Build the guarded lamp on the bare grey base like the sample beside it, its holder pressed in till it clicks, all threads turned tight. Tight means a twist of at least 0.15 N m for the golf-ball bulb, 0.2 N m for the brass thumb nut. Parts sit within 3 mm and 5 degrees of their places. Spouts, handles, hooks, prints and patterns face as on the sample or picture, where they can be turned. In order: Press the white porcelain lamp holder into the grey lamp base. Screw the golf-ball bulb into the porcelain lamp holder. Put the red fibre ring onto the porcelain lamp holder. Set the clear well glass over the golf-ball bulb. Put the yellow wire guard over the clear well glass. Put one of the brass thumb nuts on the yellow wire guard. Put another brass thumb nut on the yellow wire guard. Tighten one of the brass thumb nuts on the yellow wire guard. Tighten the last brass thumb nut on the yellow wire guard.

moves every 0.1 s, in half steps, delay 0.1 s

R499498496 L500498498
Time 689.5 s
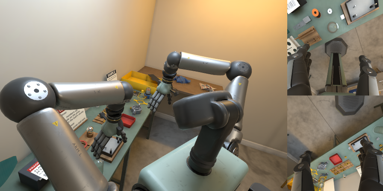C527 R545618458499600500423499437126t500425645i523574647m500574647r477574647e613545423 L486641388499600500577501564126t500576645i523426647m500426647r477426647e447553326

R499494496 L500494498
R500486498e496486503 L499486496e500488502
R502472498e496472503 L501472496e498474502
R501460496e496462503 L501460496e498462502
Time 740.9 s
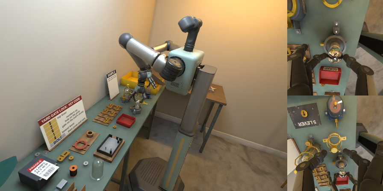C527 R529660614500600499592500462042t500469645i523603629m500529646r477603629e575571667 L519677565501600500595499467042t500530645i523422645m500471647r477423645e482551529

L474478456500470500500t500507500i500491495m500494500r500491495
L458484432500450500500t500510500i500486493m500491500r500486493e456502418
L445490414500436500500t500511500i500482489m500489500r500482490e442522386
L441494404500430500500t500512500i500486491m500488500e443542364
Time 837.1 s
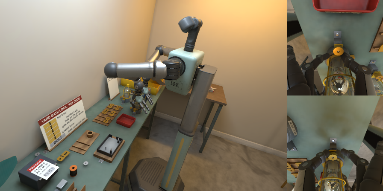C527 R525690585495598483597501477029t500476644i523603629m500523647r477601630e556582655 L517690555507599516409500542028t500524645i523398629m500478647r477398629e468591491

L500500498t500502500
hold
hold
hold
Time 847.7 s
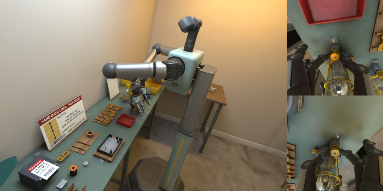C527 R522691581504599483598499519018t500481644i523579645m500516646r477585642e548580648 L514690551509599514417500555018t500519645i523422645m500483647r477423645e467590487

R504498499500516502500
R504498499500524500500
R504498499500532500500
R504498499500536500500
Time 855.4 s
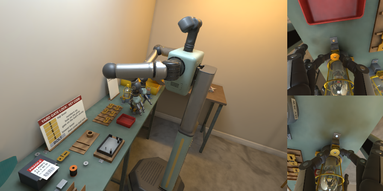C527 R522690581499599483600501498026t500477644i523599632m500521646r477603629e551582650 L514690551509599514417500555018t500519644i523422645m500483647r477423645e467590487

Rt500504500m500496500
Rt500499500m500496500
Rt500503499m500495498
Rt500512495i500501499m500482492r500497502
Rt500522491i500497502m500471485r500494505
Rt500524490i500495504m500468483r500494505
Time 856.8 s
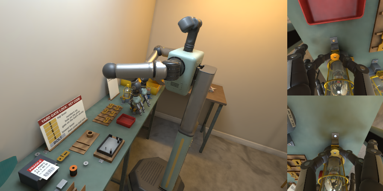C527 R522691580497599483598500481018t500481644i523588641m500516645r477588641e552584651 L514690551509599514417500555018t500519645i523422645m500483647r477423645e467590487

Rr500501499
hold
hold
R502496500t500512496i500503498m500483493r500503498 L504496499t500491497m500515494
R502494500t500499500i500501500m500499500r500501500 Lt500499500m500501500
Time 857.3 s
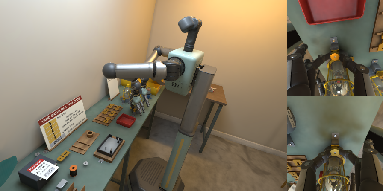C527 R522691580497599483598500481018t500481644i523584643m500516645r477584643e552584651 L514690551509599514417500555018t500519645i523422645m500483647r477423645e467590487

Rm500501500 L504494499t500501500m500499500
R502492500 L504492499
R502488500t500500499m500500499 L502490500t500500499m500500499
R504480501t500499500m500500499 L502484500t500500499m500499499
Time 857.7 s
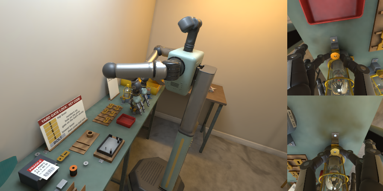C527 R522689580496598483598500480022t500479645i523584643m500519646r477585643e552584652 L514689551509599514417500556023t500521645i523422645m500481647r477423645e467590487

R506466511t500495500i500504497m500505500r500505497 L497472494t500504499i500498499m500495499r500498499
R510450523t500491501i500511493m500510501r500511493e522458523 L490460488t500508500i500488494m500492500r500488494
R517436544t500488500m500512501r500513491e540444536 L482450475t500511500i500483491m500489500r500483491
R524428561i500511492r500508494 L471444462t500510500i500484490m500491500r500486492
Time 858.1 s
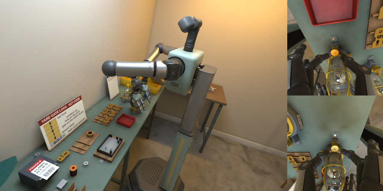C527 R524681584496598483598500480033t500474645i523590639m500524646r477591639e555578654 L512682550509599514417500556032t500525645i523416642m500476646r477417642e466586485

R524434561t500494500i500508493 L466442455t500507500i500488491m500494500r500487491
R521446551i500508494m500503500r500505495 L464444453i500492494r500490492
R516460538r500506495 L466452457i500491492
R510474525i500504497 L472462464500500500500i500493494r500495496
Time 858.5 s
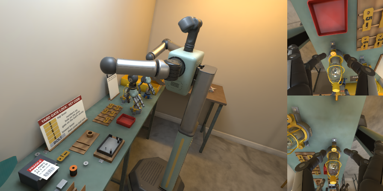C527 R528668597496598483598501480047t500467645i523600631m500531646r477598633e569568663 L505670540509599514417499556047t500533645i523402633m500468646r477401632e466577470

R504488512 L480472475i500497497
L487482484
L497490492
R502498500
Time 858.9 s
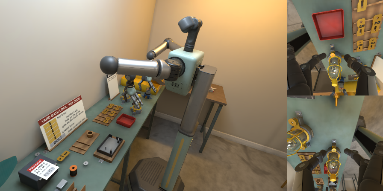C527 R529666599496598483598500480047t500467645i523603629m500532646r477603629e573565665 L500665535509599515417499556047t500533645i523398629m500468646r477397629e468573460

hold
hold
hold
hold
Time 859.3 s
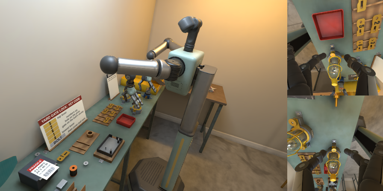C527 R529665599496598483598500480047t500467645i523603629m500532646r477603629e573565665 L500665535509599514417499556047t500533645i523398629m500468646r477397629e468572460

L502500498
hold
hold
L502500500
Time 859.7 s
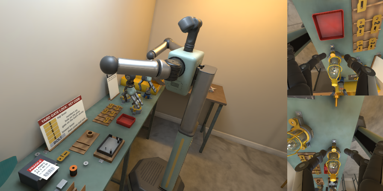C527 R529665599496598483598500480047t500467645i523603629m500532646r477603629e573565665 L500665535509599514417499556047t500533645i523398629m500468646r477397629e468572460

hold
hold
hold
hold
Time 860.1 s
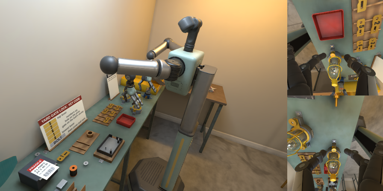C527 R529665599496598483598500480047t500467645i523603629m500532646r477603629e573565665 L500665535509599514417499556047t500533645i523398629m500468646r477397629e468573460

done
